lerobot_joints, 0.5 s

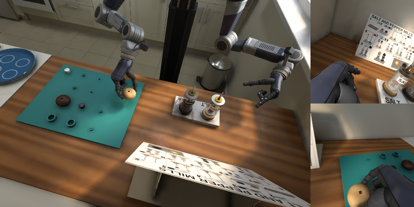R joints 54 37 -91 103 3 -70 93, 527 -127 923, 27 39 -88, 81 -58 0, 34, tips 15 14 124, 15 80 125, 7 45 62, -10 42 56, -22 42 50. L joints 79 15 -18 84 71 -93 -12, 403 390 951, 30 -81 -50, -94 -34 0, 72, tips 15 12 123, 15 -106 124, 6 -44 74, -10 -40 66, -22 -39 59. Torso joints 652. Base. Camera 928 48 1463, -57 -8 -82, -24 97 7
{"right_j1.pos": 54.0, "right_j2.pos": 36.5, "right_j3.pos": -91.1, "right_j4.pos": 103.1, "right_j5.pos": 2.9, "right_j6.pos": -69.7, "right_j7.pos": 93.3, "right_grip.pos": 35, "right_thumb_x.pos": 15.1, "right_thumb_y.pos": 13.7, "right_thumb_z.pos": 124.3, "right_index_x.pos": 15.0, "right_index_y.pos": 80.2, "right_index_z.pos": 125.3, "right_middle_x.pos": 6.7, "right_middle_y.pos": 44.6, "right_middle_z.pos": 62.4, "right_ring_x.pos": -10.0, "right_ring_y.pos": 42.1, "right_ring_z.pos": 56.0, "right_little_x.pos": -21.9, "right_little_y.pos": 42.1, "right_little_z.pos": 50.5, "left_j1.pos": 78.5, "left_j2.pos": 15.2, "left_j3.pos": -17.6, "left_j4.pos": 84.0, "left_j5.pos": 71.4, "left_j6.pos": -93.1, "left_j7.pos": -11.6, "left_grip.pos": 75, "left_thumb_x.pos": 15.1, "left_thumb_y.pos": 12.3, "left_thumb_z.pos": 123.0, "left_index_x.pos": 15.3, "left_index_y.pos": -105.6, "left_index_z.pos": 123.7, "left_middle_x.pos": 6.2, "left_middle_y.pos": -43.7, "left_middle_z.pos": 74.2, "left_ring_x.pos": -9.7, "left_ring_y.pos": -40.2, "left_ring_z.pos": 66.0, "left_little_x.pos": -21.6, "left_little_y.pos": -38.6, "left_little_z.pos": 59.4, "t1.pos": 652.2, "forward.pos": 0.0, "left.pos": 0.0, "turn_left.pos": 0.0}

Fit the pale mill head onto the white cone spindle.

{"right_j1.pos": 26.2, "right_j2.pos": 45.3, "right_j3.pos": -76.6, "right_j4.pos": 106.1, "right_j5.pos": 5.9, "right_j6.pos": -91.0, "right_j7.pos": 103.1, "right_grip.pos": 19, "right_thumb_x.pos": 15.3, "right_thumb_y.pos": 28.4, "right_thumb_z.pos": 122.2, "right_index_x.pos": 16.3, "right_index_y.pos": 65.7, "right_index_z.pos": 123.3, "right_middle_x.pos": 6.7, "right_middle_y.pos": 44.7, "right_middle_z.pos": 62.3, "right_ring_x.pos": -10.5, "right_ring_y.pos": 41.6, "right_ring_z.pos": 56.7, "right_little_x.pos": -21.5, "right_little_y.pos": 42.1, "right_little_z.pos": 50.4, "left_j1.pos": 78.6, "left_j2.pos": 15.2, "left_j3.pos": -17.6, "left_j4.pos": 84.1, "left_j5.pos": 71.4, "left_j6.pos": -93.2, "left_j7.pos": -11.5, "left_grip.pos": 75, "left_thumb_x.pos": 15.1, "left_thumb_y.pos": 12.0, "left_thumb_z.pos": 123.1, "left_index_x.pos": 15.4, "left_index_y.pos": -105.7, "left_index_z.pos": 124.1, "left_middle_x.pos": 6.0, "left_middle_y.pos": -43.3, "left_middle_z.pos": 74.7, "left_ring_x.pos": -9.8, "left_ring_y.pos": -40.2, "left_ring_z.pos": 65.9, "left_little_x.pos": -21.4, "left_little_y.pos": -38.6, "left_little_z.pos": 60.0, "t1.pos": 651.6, "forward.pos": 0.0, "left.pos": 0.0, "turn_left.pos": 0.0}
